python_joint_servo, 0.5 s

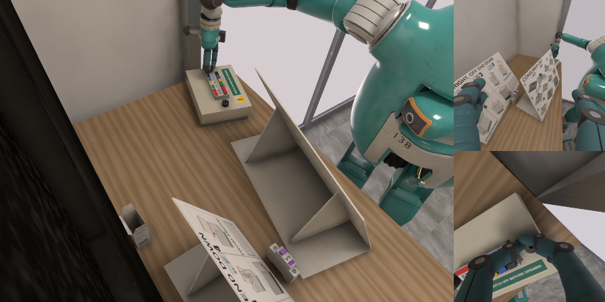R joints -41 54 59 108 76 -100 133, 98 -641 76, 1 0 -100, -91 -41 -1, 2, tips 0 -14 144, 12 -6 140, -12 15 146. L joints 69 49 -4 93 -60 92 -123, 453 117 413, -9 -91 -40, -100 10 0, 126, tips 0 75 145, 12 -74 147, -12 -74 147. Torso joints 470. Base. Camera 818 -150 739, -55 -30 -78, -55 83 7
right.servo_j([-0.715, 0.941, 1.028, 1.886, 1.326, -1.744, 2.322])
right.gripper.move(0.002)
right.move_thumb(0.000, -0.014, 0.144)
right.move_index(0.012, -0.006, 0.140)
right.move_middle(-0.012, 0.015, 0.146)
left.servo_j([1.204, 0.854, -0.071, 1.622, -1.051, 1.598, -2.152])
left.gripper.move(0.126)
left.move_thumb(0.000, 0.075, 0.145)
left.move_index(0.012, -0.074, 0.147)
left.move_middle(-0.012, -0.074, 0.147)
torso.move(0.470)
base.move(0.000, 0.000, 0.000)

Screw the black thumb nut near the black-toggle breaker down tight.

right.servo_j([-0.717, 0.940, 1.032, 1.882, 1.327, -1.746, 2.315])
right.gripper.move(0.008)
right.move_thumb(0.000, -0.018, 0.144)
right.move_index(0.012, -0.002, 0.140)
right.move_middle(-0.012, 0.020, 0.146)
left.servo_j([1.203, 0.853, -0.071, 1.623, -1.051, 1.598, -2.151])
